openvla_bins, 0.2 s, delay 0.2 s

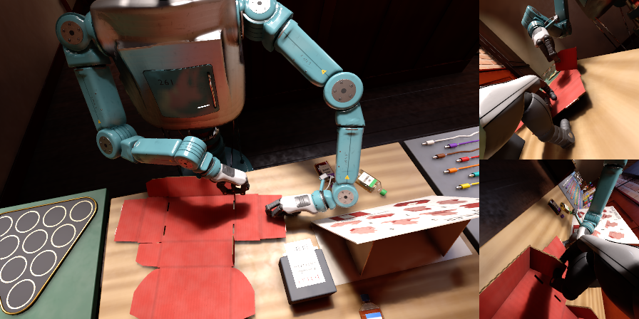R -12 112 810, 6 73 68, 100 -3 -5, 0, tips 18 36 106, 19 50 108, 6 44 63. L 123 181 833, -40 57 72, 91 13 39, 31, tips 16 -15 107, 16 -78 107, 6 -44 74. Base. Camera 808, -6 -57 -82

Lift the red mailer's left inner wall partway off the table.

129 133 135 128 128 128 1 128 128 128 128 128 128 128 128 128 124 128 128 128 128 128 82 128 128 128 128 128 128 128 128 128 128 128 128
